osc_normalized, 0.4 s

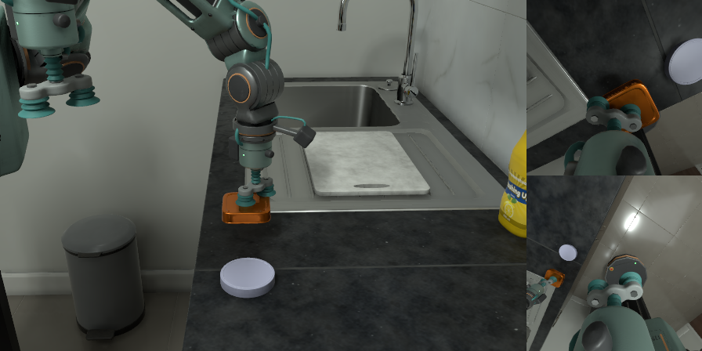R 533 23 1164, 0 0 -100, 0 -100 0, 40. L 472 355 919, 1 -1 -100, -1 -100 1, 0. Camera 1021 -206 1325, -62 66 -42, 73 69 0

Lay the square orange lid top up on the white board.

[0.000, 0.000, 0.000, 0.000, 0.000, 0.000, -1.00, 0.003, 0.000, 0.015, 0.012, 0.009, -0.001, 1.00]
